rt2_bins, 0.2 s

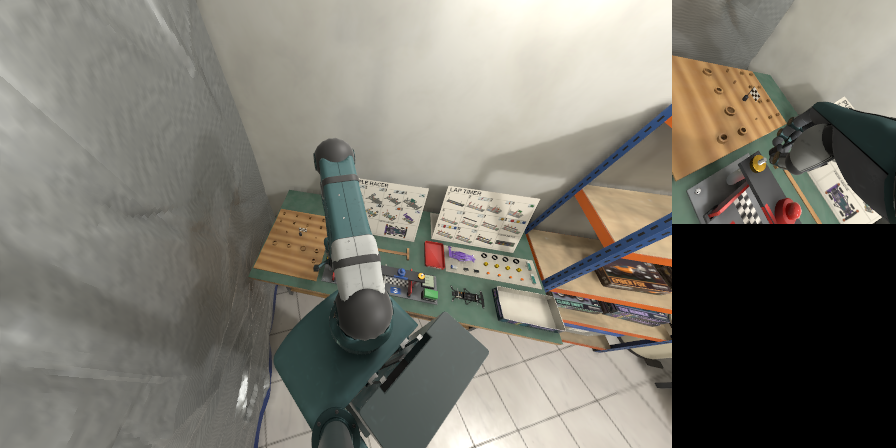R 385 -171 176, 11 -8 -99, 87 -48 14, 8, tips 15 36 124, 24 59 125, 7 57 125. Base. Camera -4 125 1053, 45 -38 -81, -65 -76 0

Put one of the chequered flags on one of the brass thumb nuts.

0 127 128 119 131 130 126 255 128 128 128 128 128 128 128 128 128 128 128 128
